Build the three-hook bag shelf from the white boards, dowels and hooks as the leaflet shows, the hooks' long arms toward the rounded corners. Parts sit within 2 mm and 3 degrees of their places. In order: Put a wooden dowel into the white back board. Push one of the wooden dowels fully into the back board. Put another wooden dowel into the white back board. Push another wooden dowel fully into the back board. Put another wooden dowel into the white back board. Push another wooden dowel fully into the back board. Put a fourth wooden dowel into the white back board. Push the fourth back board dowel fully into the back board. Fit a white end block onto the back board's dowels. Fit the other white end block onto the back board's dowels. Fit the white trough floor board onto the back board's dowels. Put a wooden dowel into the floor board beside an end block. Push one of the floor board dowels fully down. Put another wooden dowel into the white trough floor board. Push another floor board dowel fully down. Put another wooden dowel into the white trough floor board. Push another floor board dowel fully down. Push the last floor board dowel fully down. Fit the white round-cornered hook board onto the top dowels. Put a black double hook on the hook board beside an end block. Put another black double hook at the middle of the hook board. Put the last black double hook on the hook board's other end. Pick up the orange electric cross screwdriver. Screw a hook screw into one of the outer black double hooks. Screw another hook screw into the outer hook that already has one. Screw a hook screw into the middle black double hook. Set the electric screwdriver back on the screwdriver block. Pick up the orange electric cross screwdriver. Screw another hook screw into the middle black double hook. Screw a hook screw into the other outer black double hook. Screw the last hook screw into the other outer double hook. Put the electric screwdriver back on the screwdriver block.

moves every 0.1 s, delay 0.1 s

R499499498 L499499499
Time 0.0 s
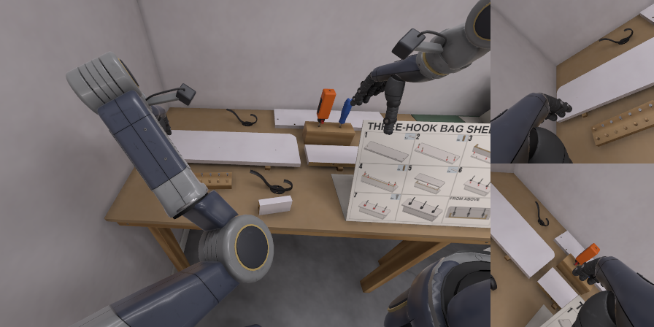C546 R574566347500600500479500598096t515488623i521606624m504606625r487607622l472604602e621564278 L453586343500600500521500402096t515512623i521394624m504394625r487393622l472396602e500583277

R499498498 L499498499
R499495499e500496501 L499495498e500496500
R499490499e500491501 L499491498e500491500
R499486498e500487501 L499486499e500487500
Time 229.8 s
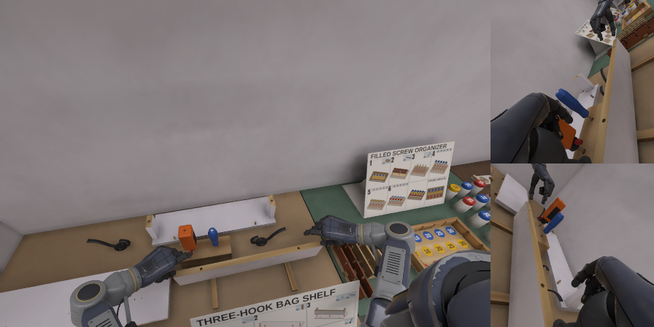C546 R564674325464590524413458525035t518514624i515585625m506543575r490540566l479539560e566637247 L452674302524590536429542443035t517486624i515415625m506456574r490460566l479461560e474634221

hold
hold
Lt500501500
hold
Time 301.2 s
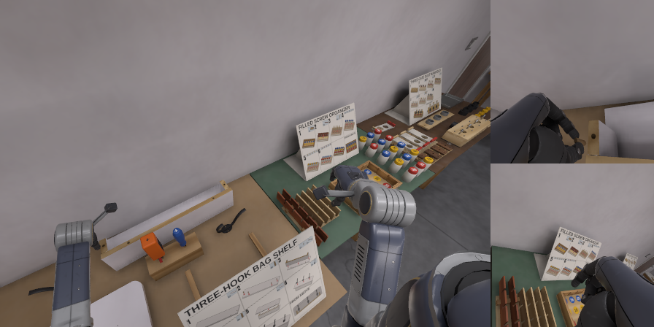C546 R568624338503596526513473595042t515508625i515586626m506544574r490540566l479539559e557638247 L379673317500600499589499454000t515464624i516444625m507456569r490459562l478460556e431635233

hold
hold
hold
L499503499
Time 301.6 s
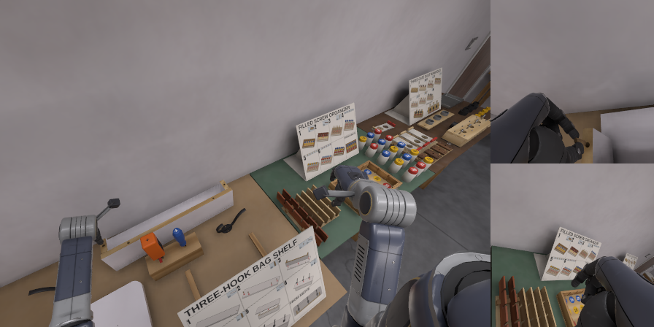C546 R568624338503596526513473595042t515508625i515586626m506544574r490540566l479539559e557638247 L379673320500600500588500453000t515464624i516444625m507456569r490459562l478460556e430634235

L498507498
L499508498
L500506498
L500505499
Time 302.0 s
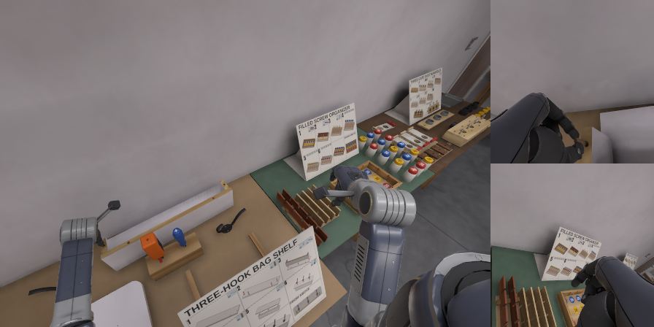C546 R568624338503596526513473595042t515508625i515586626m506544574r490540566l479539559e557638247 L378675320500600500588500453000t515464624i516444625m507456569r490459562l478460556e430634234

L500504499
L501502499
hold
hold
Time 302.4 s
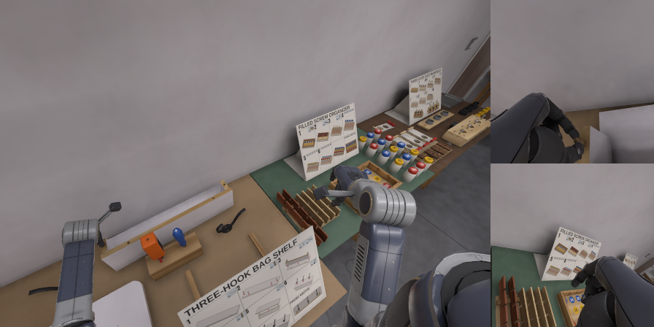C546 R568624338503596526513473595042t515508625i515586626m506544574r490540566l479539559e557638247 L378677320500600500588500453000t515464623i516444625m507456569r490459562l478460556e431635234

hold
Lt500499500i500501500
Lt500501500i500499500
Lt500502500i500498500
Lt500504500i500496500
hold
Li499496500m500500501
Lt500502500i499496500m500500502r500500502l500500501
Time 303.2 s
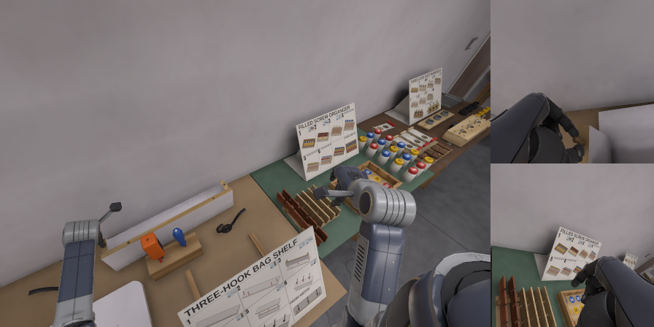C546 R568624338503596526513473595042t515508625i515586626m506544574r490540566l479539559e557638247 L378677320500600500588500453004t515467624i516440625m507456569r490459562l478460556e431635234

Lm500501503l500500502
Lt500502501m500501503r500501503
Lt500502501m500500502r500500502
Li500499500m499500502r500500502l500500501
L500499499
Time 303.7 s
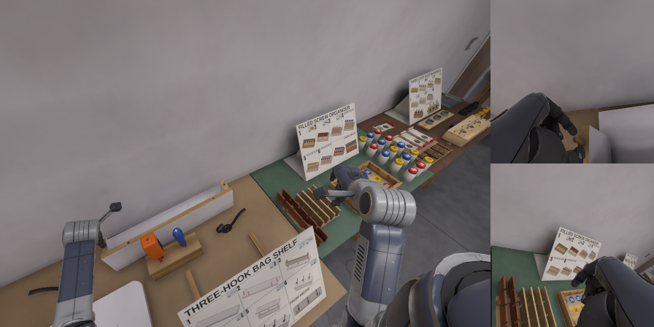C546 R568624338503596526513473595042t515508625i515586626m506544574r490540566l479539559e557638247 L378677320500600500588500453009t515470624i515436625m507457573r490459565l478460558e431635234

hold
L500497499l501501501
L499489499
L498484500
L493489503
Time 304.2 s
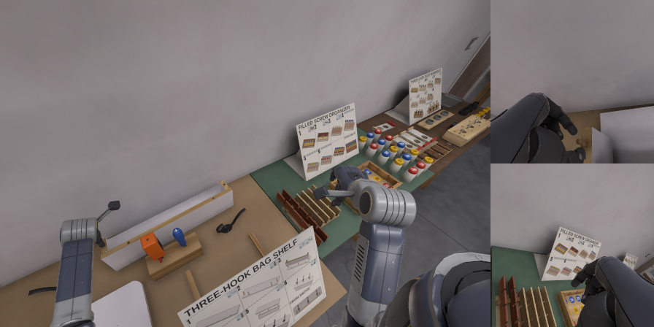C546 R568624338503596526513473595042t515508625i515586626m506544574r490540566l479539559e557638247 L378674320500600500588500453009t515471625i515436625m506457574r490459566l479461559e430634235

L490497506
L493504504
L497508501
L500510499
